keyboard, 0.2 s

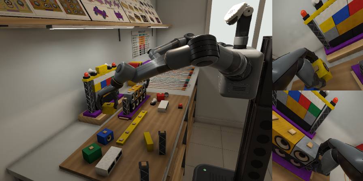R 37 390 1178, -2 100 0, -91 -2 42, 30, tips 16 25 124, 26 71 125, 6 72 125, -14 65 121. L -164 366 795, -1 100 0, 99 1 -16, 55, tips 17 -9 124, 27 -80 125, 6 -81 125, -15 -74 121. Base. Camera 508, -2 34 94, 100 5 0

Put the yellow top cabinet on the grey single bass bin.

R> r12 z12 thumb 0 -7 0 index 1 4 0 middle 0 4 0 ring -1 9 0 L> d14 r33 w26 e8 x15
